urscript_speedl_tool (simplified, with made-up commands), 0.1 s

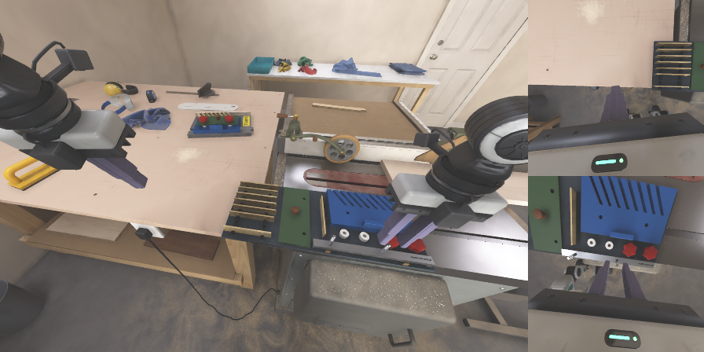R 279 359 179, 0 100 0, 99 0 -16, 30. L -260 261 256, 0 95 31, 100 0 0, 0. Base. Head 0 44. Camera 1374, 0 69 72, 100 0 0

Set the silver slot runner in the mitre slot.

right: speedl(in_tool([-0.008, 0.022, 0.121, 0.00, 0.00, 0.00]), a=5)
right: rq_move(195)
left: speedl(in_tool([0.000, 0.000, 0.000, 0.00, 0.00, 0.00]), a=5)
left: rq_move(254)
set_base([0.000, 0.000, 0.00])
set_head([0.00, 0.00])
